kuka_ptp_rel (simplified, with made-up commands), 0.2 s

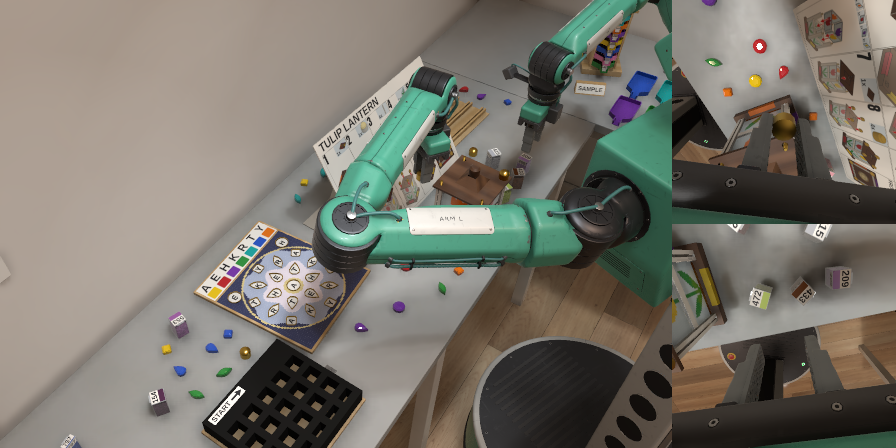R joints 109 23 -101 124 -77 78 80, 400 -25 181, -1 -1 -100, 31 -95 0, 40. L joints 104 64 -90 129 -77 97 141, 430 282 225, -1 1 -100, 97 -24 -1, 22. Torso joints 586. Base. Camera -318 1025 1176, 56 -39 -73, -58 -82 -1

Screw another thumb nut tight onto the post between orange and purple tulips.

R: PTP_REL {A1 0.03, A2 -0.07, A3 0.02, A4 0.04, A5 0.00, A6 0.00, A7 0.11}
L: PTP_REL {A1 -0.12, A2 -7.17, A3 -1.53, A4 0.20, A5 -0.43, A6 -2.89, A7 6.94}
L: GRIP(0.1)
